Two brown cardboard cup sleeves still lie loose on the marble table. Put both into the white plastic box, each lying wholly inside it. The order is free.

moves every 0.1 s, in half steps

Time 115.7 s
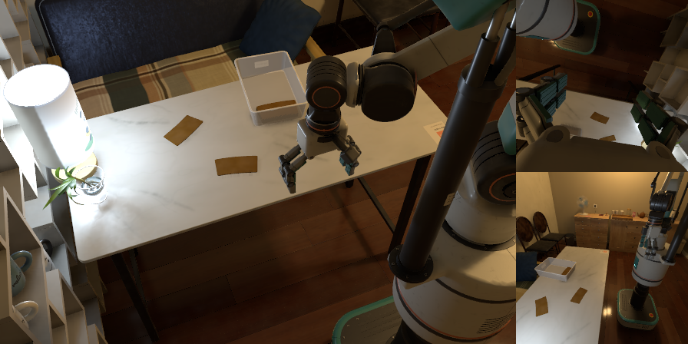C550 R524706422500600500406500466120e624583411

R503498499
R506500513501506498500
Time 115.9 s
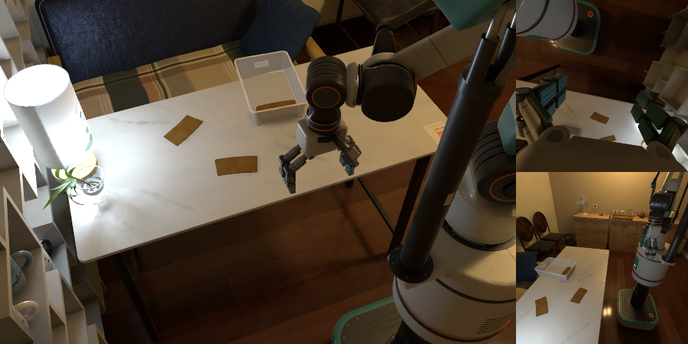C550 R524706422500600500406500467120e624583411

R510502536501514496500
R518506565502524494500
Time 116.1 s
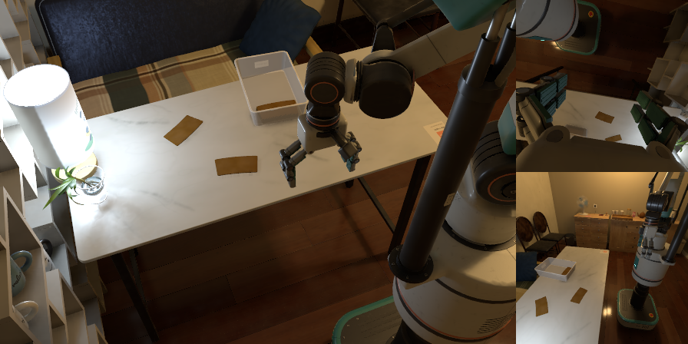C550 R525707426502600500404502471120e623583411

R528510592505536491500
R537512608508542490500
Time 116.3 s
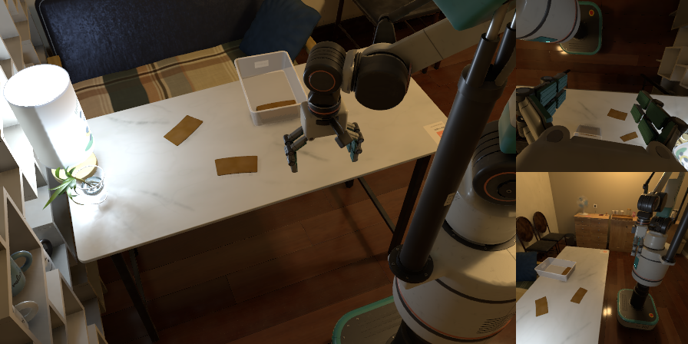C550 R528708439506600502401506488120e620582410

R541512612510542491500
R549512608511542489500
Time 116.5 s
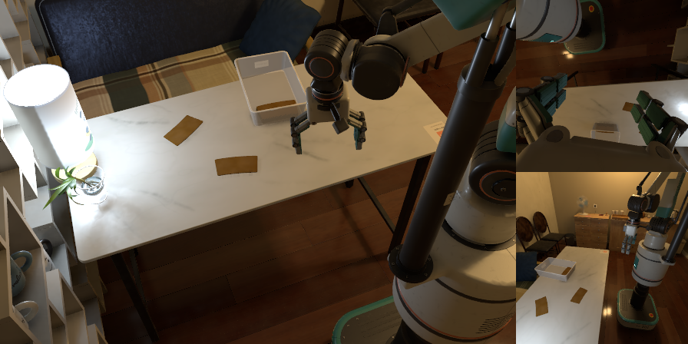C550 R532710448508600503400508500120e617582411

R554512608512542490500
R557512605514540490500
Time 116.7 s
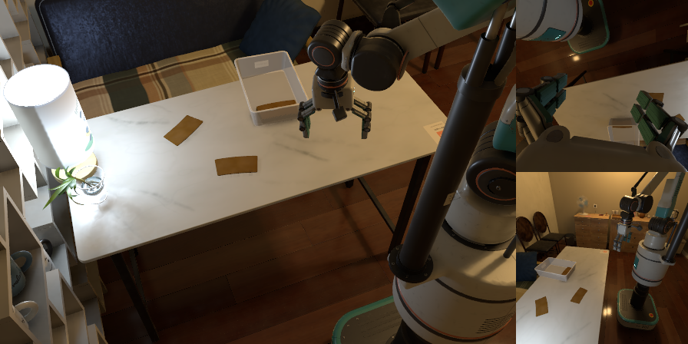C550 R539712463514599505403512521120e613582412

R564512603514540490500
R566512602516540491500
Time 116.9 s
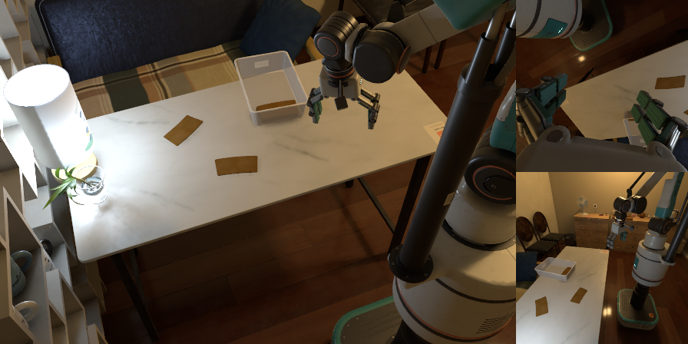C550 R546713474518598507408514536120e610582414

R567514600518538492500
R567514600520538493500
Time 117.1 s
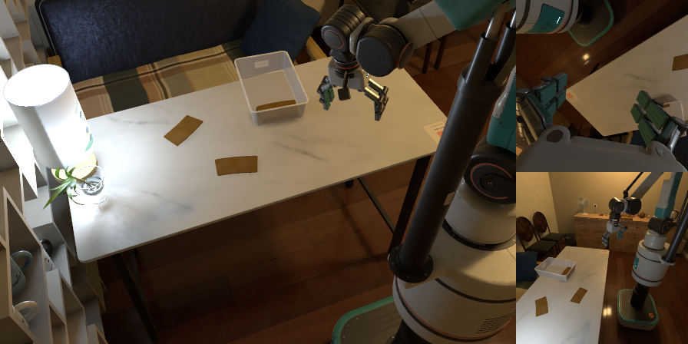C550 R553715486522597510415514550120e607583418

R568514598521538495500
R567516600525536496500
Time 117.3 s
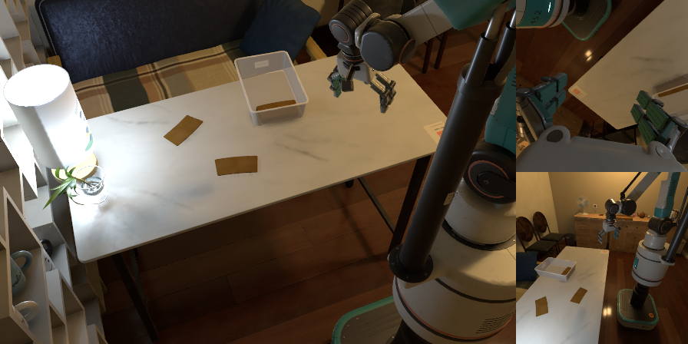C550 R561717497524596513423511563120e604583422

R564520603527536497463
R550522606532534501500
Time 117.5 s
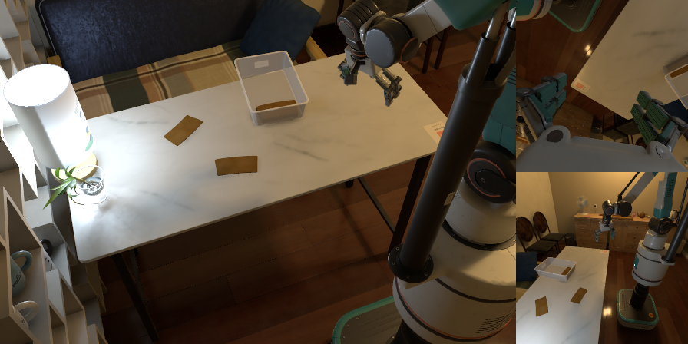C550 R567720508527594519433504574118e602584427

R533524611536532507500
R509526612539528515500
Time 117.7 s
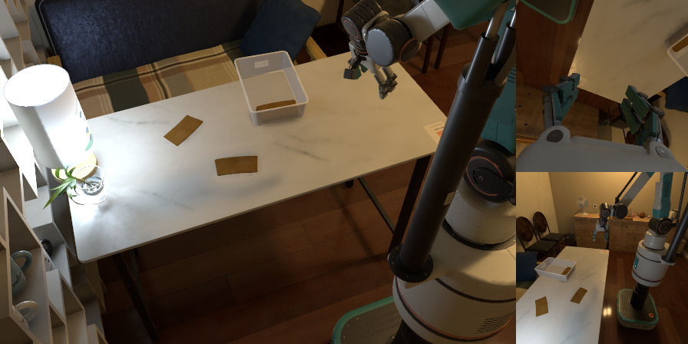C550 R570723521526592529442491581082e599585434

R486528612541526522500
R461530605537522531500
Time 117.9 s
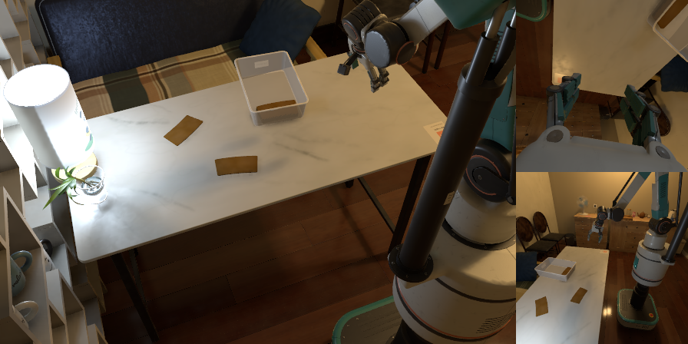C550 R567727533521589540452474584083e595588441

R434530595535516539500
R414528575528512545500
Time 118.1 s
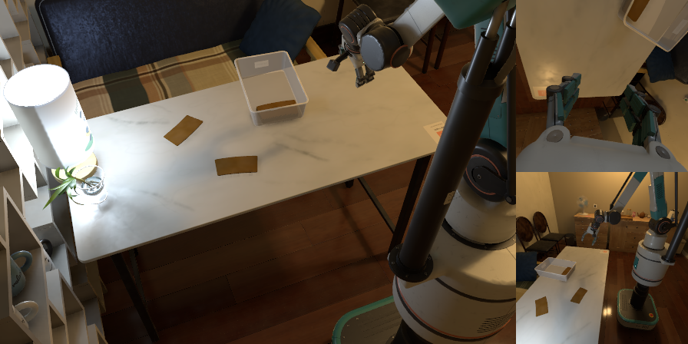C550 R562730541513587547459461583083e592591448

R399526554518508548500
R387524533510504548500
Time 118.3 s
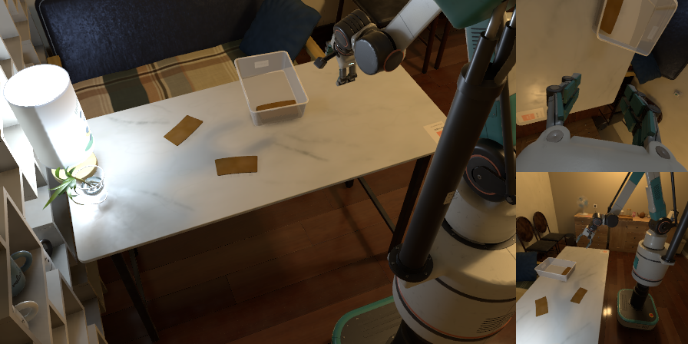C550 R551733548500585553471449581083e588594454

R382524513503502548500
R380522496495498547500
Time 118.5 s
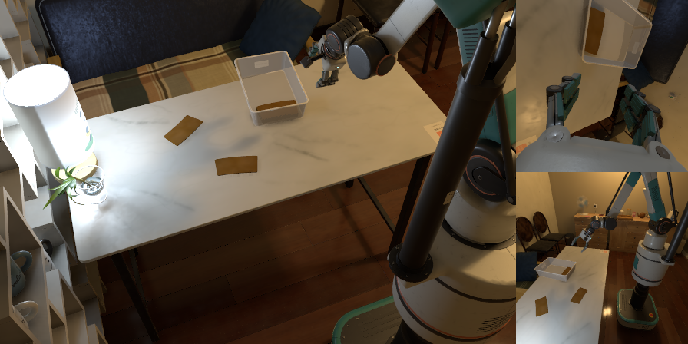C550 R538736550486583555481444580083e584598458

R379520480488496544500
R384520467483496540500
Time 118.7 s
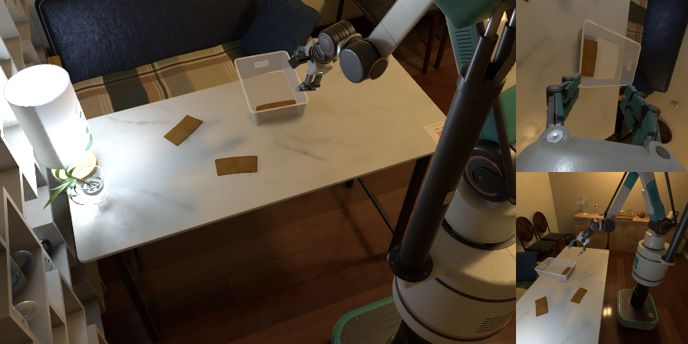C550 R521740548469581550492446584083e580600461

R386520455479494539500
R391518442474492535500
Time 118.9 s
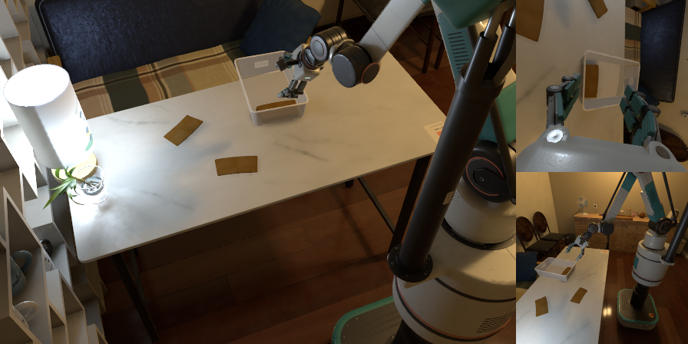C550 R509742543457580542497452588083e577603463

R396518431470492529500
R403518423467490526500
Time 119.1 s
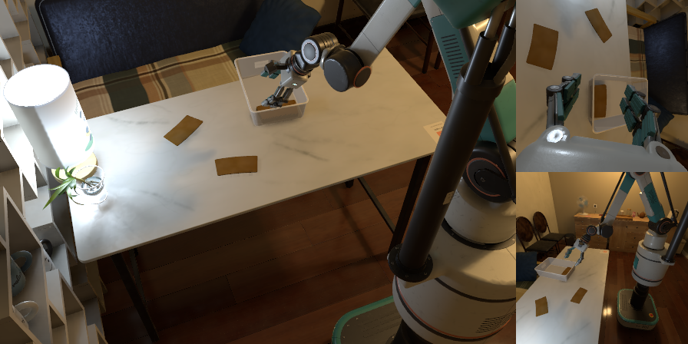C550 R500744537450580535499460591083e573606464

R410518415466490523500
R420516410464490516500
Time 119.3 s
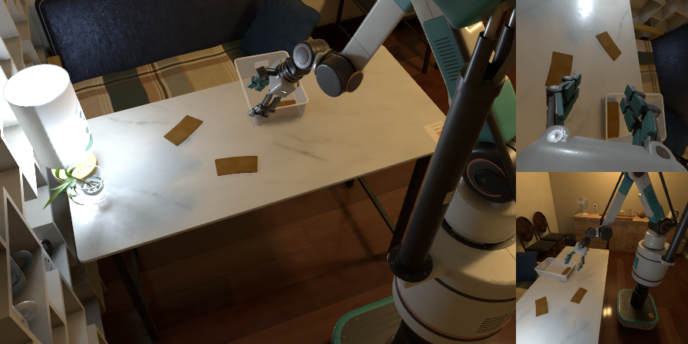C550 R490747528443579523499471596083e569608465

R431514410463490512500
R447512420467492507500
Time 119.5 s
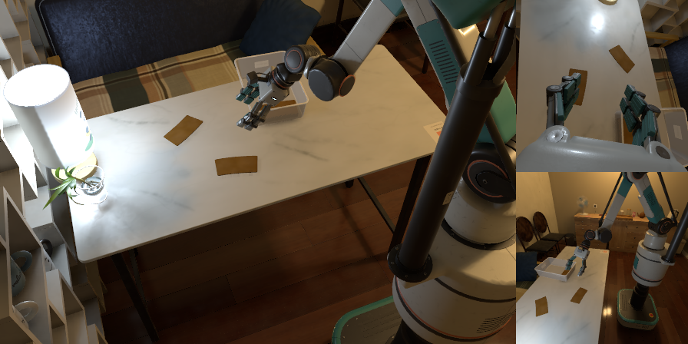C550 R481749517438578508496487599083e565611465

R463510435473492503500
R477506453482494502500
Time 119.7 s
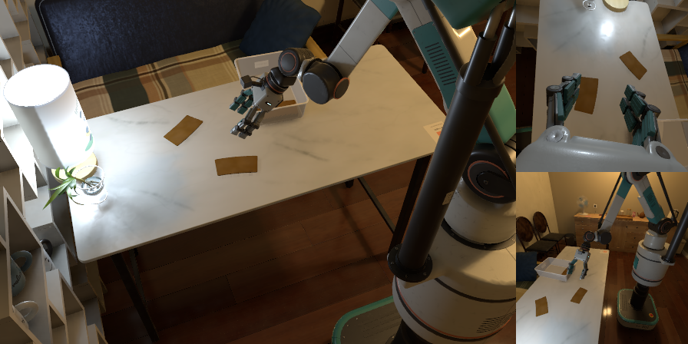C550 R477751511438578499494496600083e563612465

R487502472489496502500
R496498483
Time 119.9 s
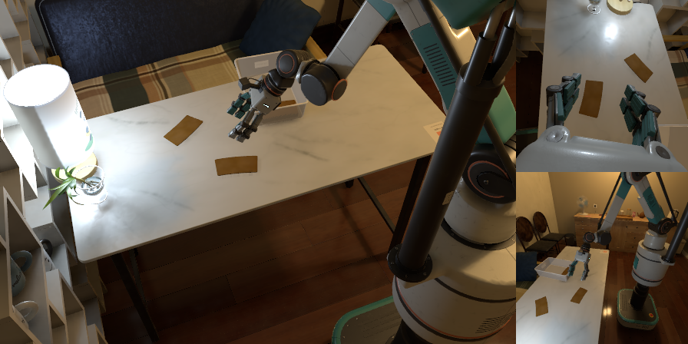C550 R476751508437578496493499600083e561613465

R498496493
hold
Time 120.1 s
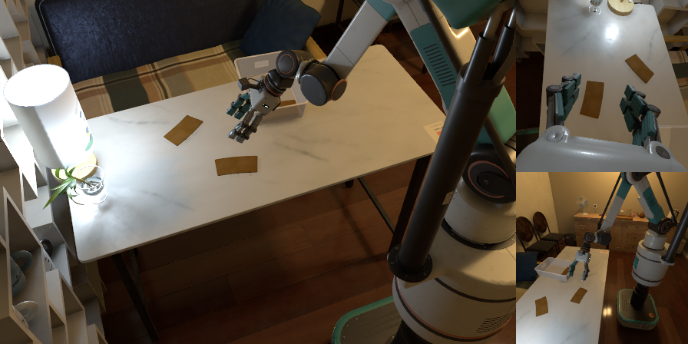C550 R476751508437578496493500600083e561613465

hold
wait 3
R505494498
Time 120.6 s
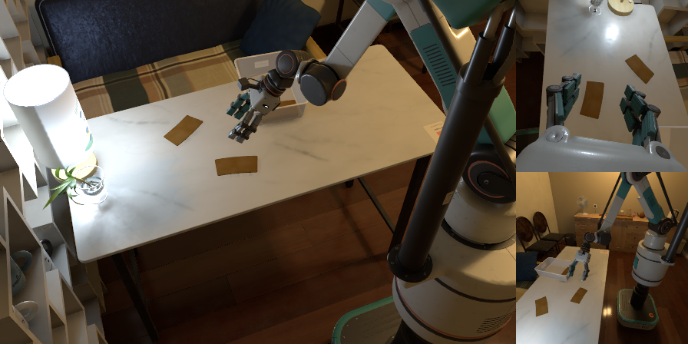C550 R476751508437578496493500600083e561613465

hold
hold
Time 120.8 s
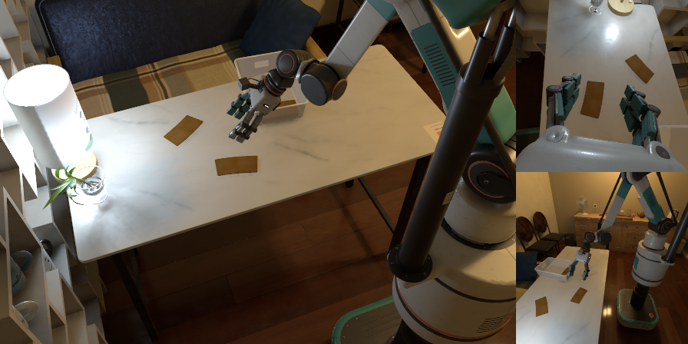C550 R476751508437578496493500600083e562613465

hold
hold
R503506499e497512501
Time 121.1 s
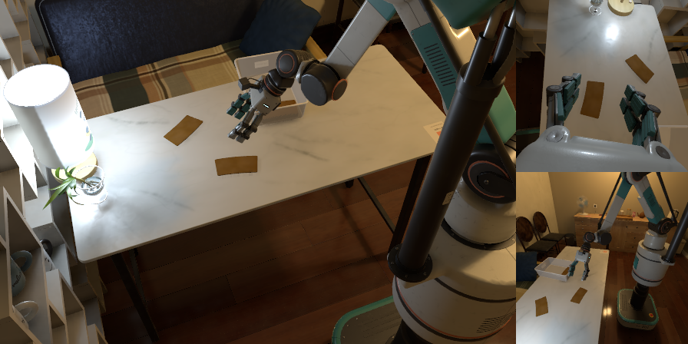C550 R476751508437578496493500600083e562613465

R503520499e497526501
R502534501e497540503
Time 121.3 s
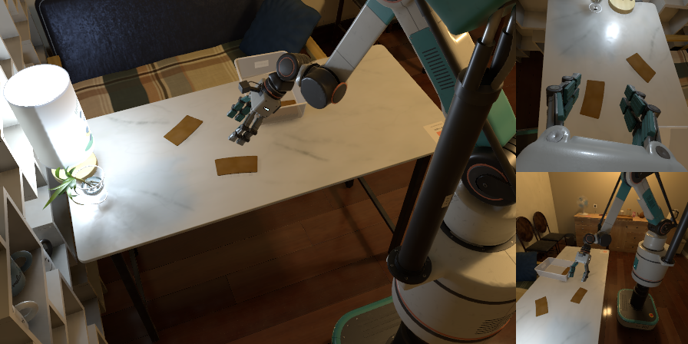C550 R476754508437578496493500600083e561615465

R502544501e494548504
R503542499e494546504
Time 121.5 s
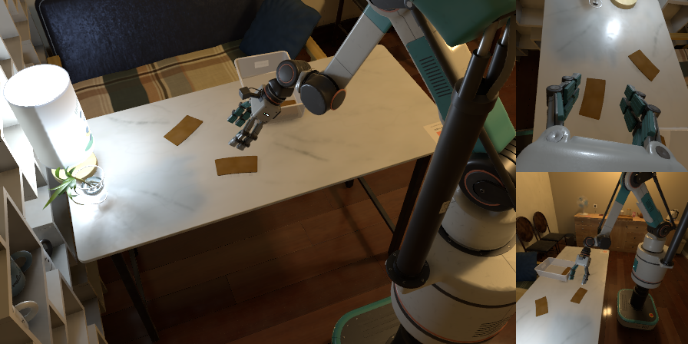C550 R476760508437578496493500600083e561620465

R503536499e497542503
R503534499e498540499
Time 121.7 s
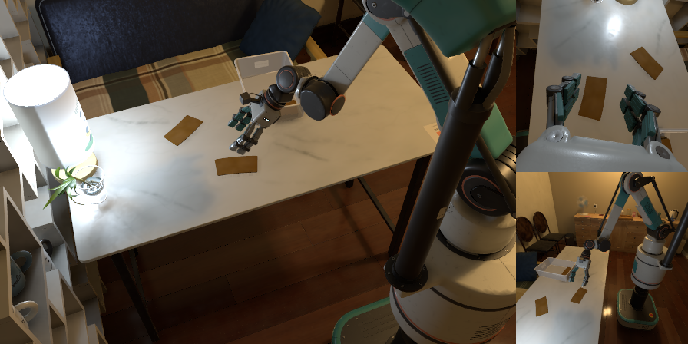C550 R476763508437578496493500600083e561625466

R503530499e497538501
R501532498e500540500
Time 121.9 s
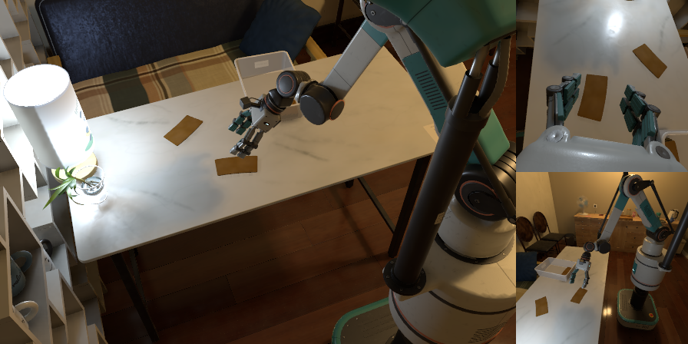C550 R476768508437578496493500600083e561629466

R503536499e497542501
R503532499e497540501
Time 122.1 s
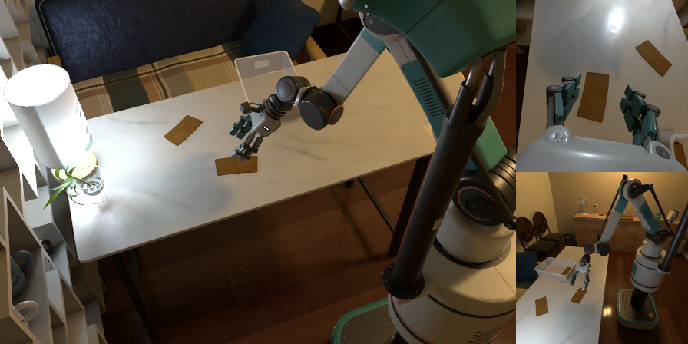C550 R476773508437578496493500600083e560633466

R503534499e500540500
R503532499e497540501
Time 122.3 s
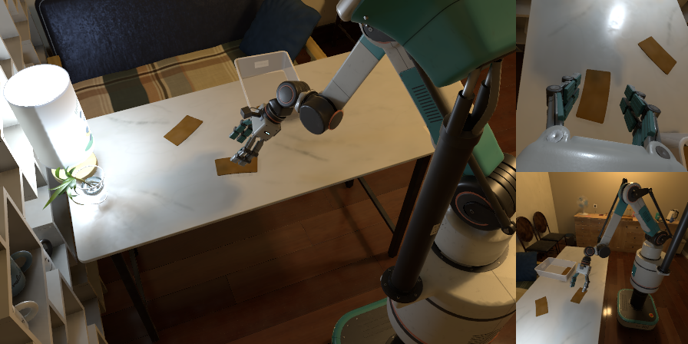C550 R476777508437578496493500600083e561637466

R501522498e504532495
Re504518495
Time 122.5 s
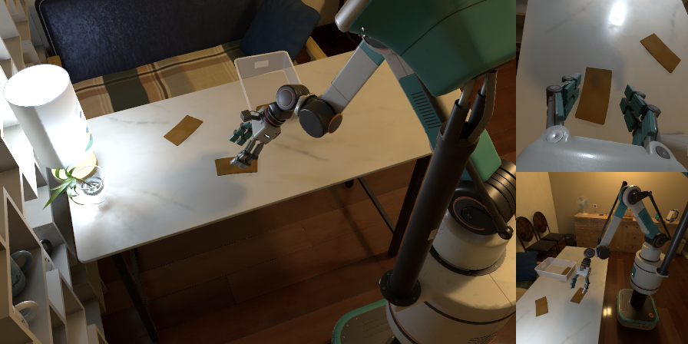C550 R476779508437578496493500600083e561641465

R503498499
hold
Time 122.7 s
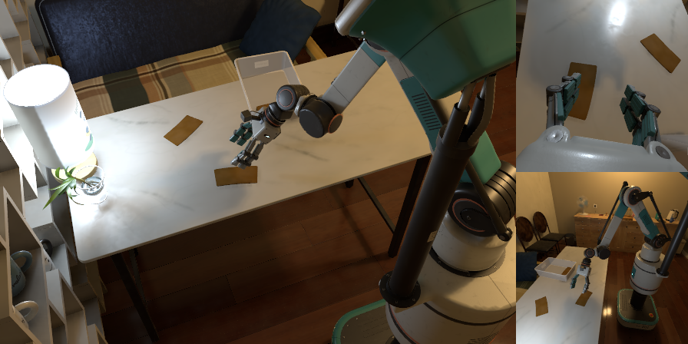C550 R476779508437578496493500600083e562641464

hold
hold
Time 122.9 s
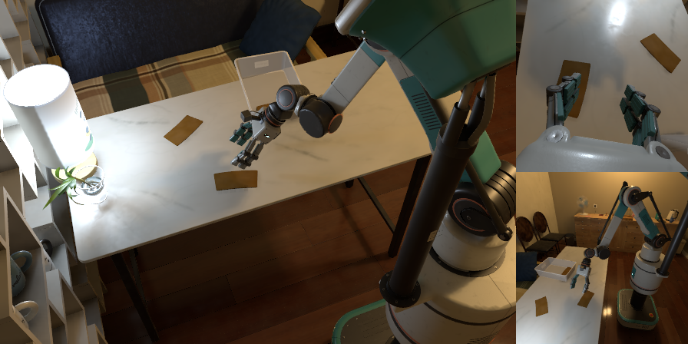C550 R476779508437578496493500600083e562641464

R499500480
R498504461499500497500
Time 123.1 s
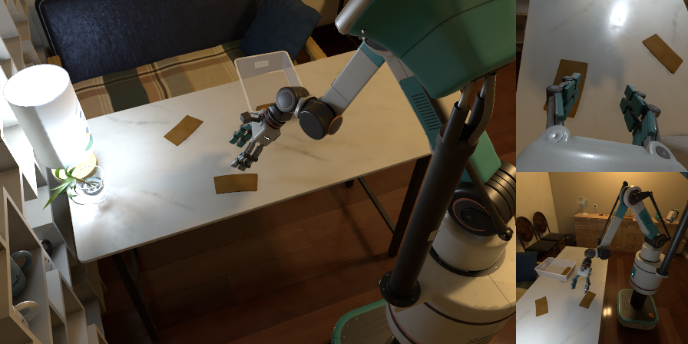C550 R476779505437578496493500600083e561641464

R496508441
R496508432501500498500
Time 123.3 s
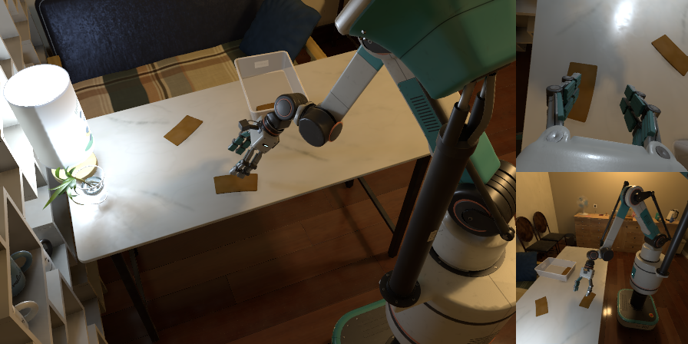C550 R475781498438579496493500600083e560641462

R497506439501498498500
R498504454
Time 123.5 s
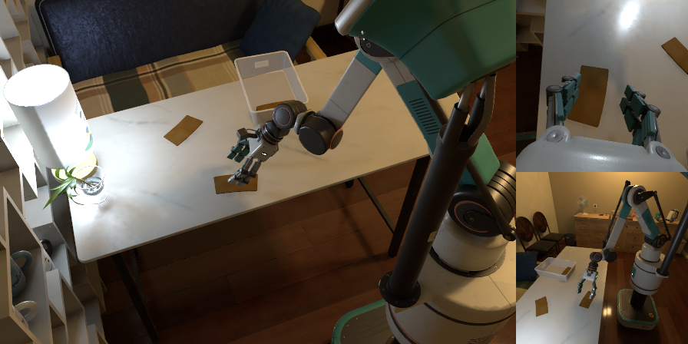C550 R474782492439579496492500600083e558640459

R500500472
R500498483
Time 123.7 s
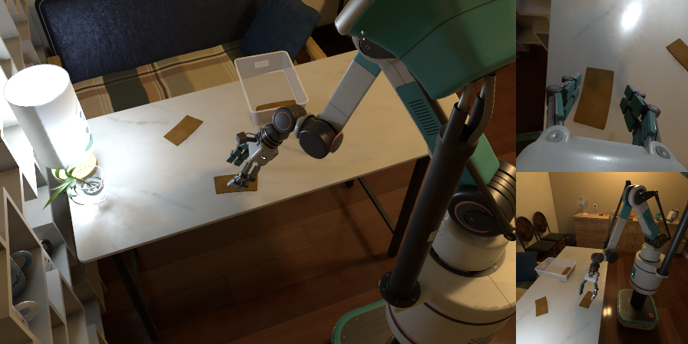C550 R474782490439579495492500600083e557640457

hold
R501498496
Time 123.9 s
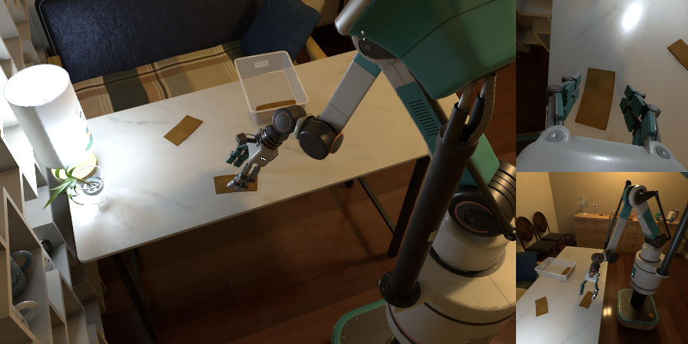C550 R474782489439579495492500600083e557640457

hold
R503496499
R503498499
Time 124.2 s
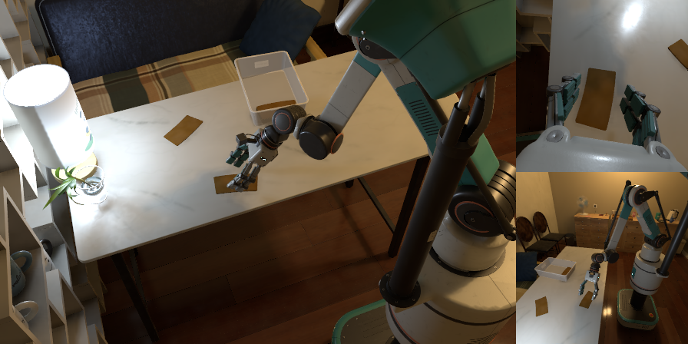C550 R474782489439579495492500600083e557640457

R495508496500502500500
R488518491500504500500
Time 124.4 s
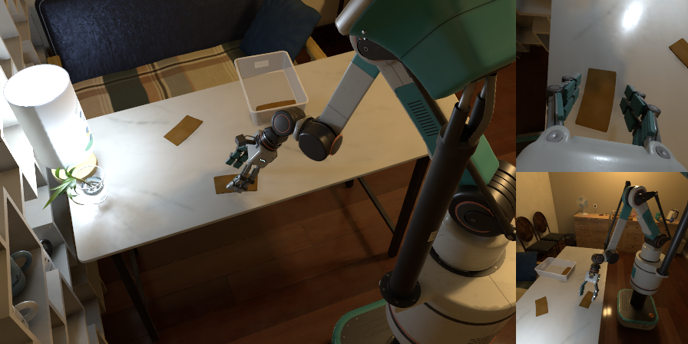C550 R473784488439579496493500600083e556641457

R490518492
R497514497
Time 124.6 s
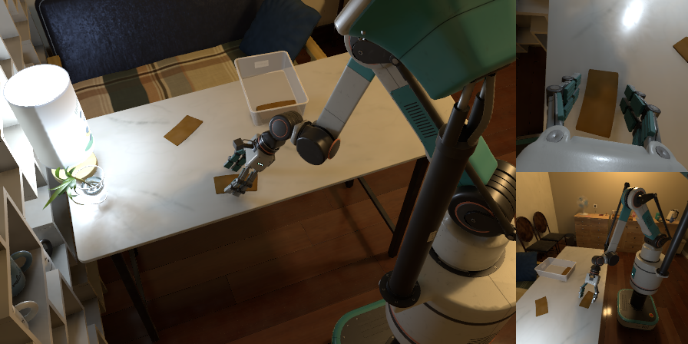C550 R472786487439579496494500600083e554643458

hold
R503500499
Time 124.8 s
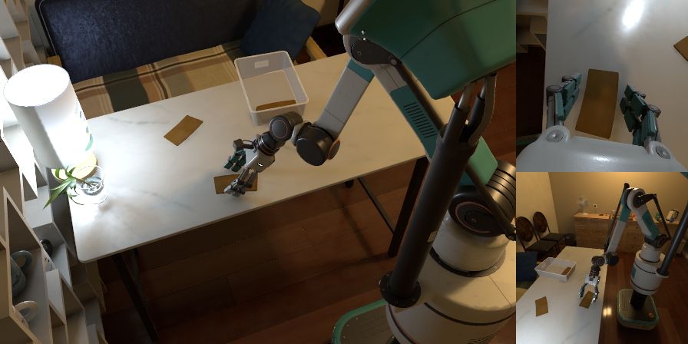C550 R472786487439579496494500600083e553644458

R503500499500500500490
R503500499500500500490
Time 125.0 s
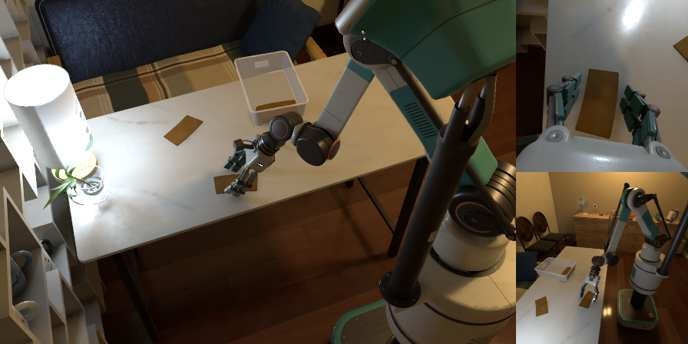C550 R472786487439579496494500600078e553644458

R503500499500500500490
R500504500500500500491
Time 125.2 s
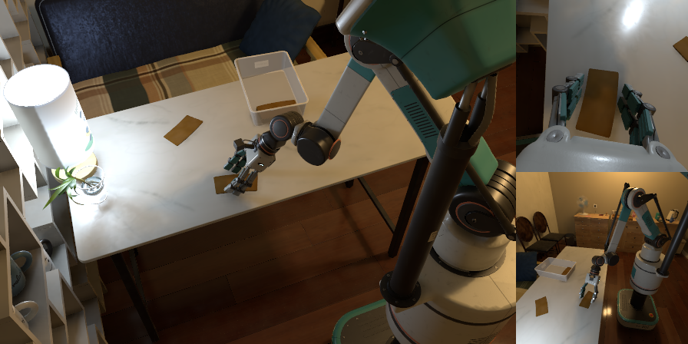C550 R472786487439579496494500600073e553643458

hold
hold
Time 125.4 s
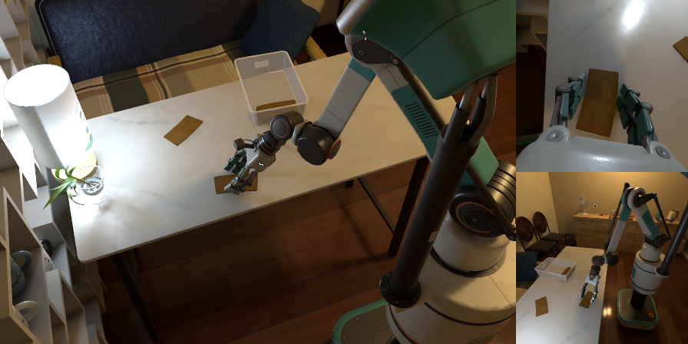C550 R472786487439579496494500600068e553643458

hold
hold
R498484506
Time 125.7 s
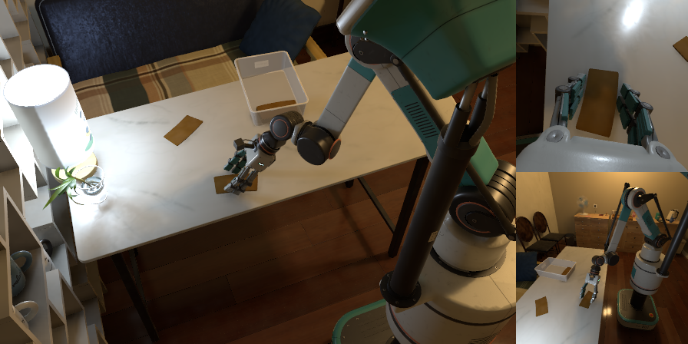C550 R472786487439579496494500600068e553643458

R496458516
R499424525
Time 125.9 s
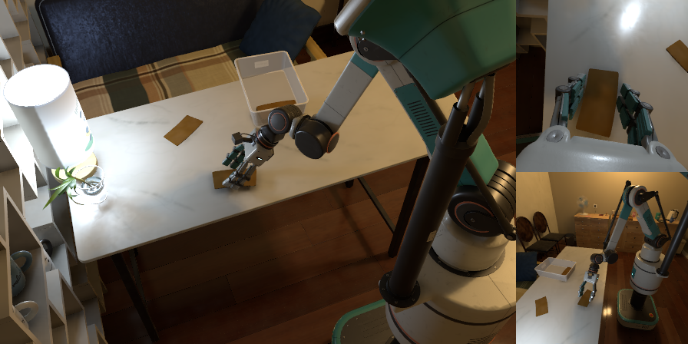C550 R471780490439579496494500600068e556640457

R501400532499500502500
R500396547
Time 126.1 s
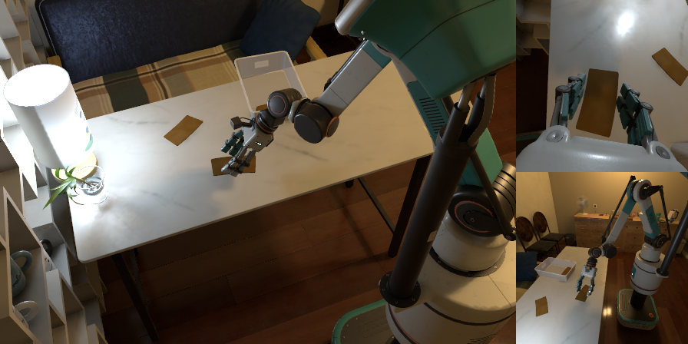C550 R471768494439579495493501600068e563634453

R499406566501500503500
R500428585501498503500
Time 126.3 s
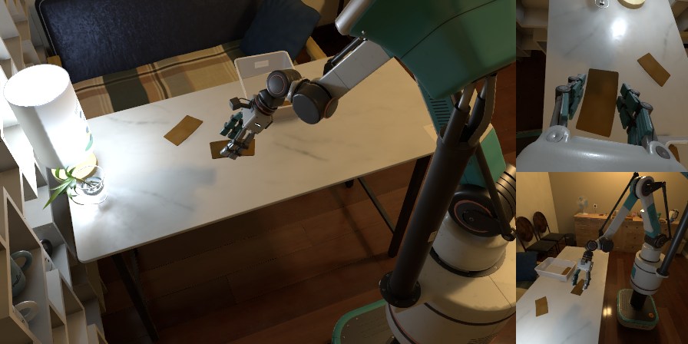C550 R471761500439579495493501600068e568630452

R504452602
R511476613501500503500
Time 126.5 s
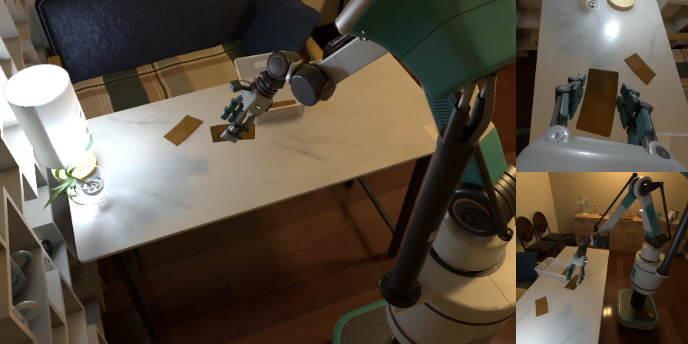C550 R472755514439579495492501600068e571630454

R517492615501500503500
R521496615501498503500
